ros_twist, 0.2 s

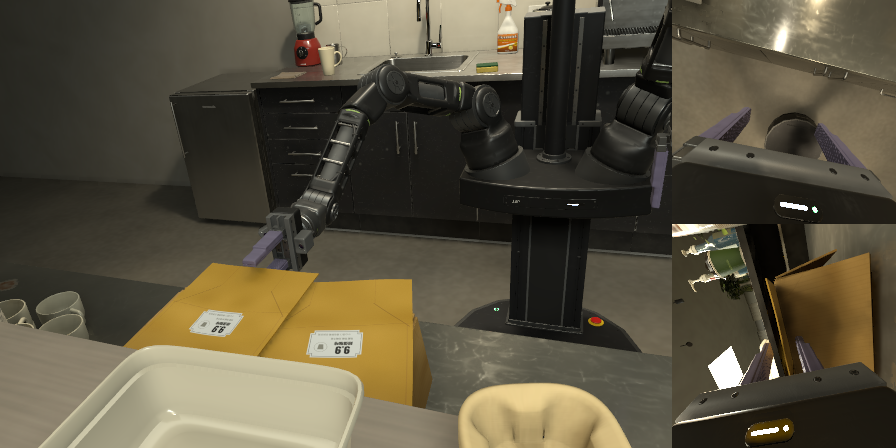R 842 -426 992, 100 1 0, 0 1 -100, 40. L 548 230 1030, 0 0 -100, 0 -100 0, 110. Camera 1474 30 1433, -81 -38 -43, -37 92 -11

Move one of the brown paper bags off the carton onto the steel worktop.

right_twist: {linear: {x: 0.023, y: 0.001, z: -0.003}, angular: {x: 0.00, y: 0.00, z: 0.00}}
right_gripper: {position: 0.040}
left_twist: {linear: {x: 0.000, y: 0.000, z: 0.000}, angular: {x: 0.00, y: 0.00, z: 0.00}}
left_gripper: {position: 0.110}
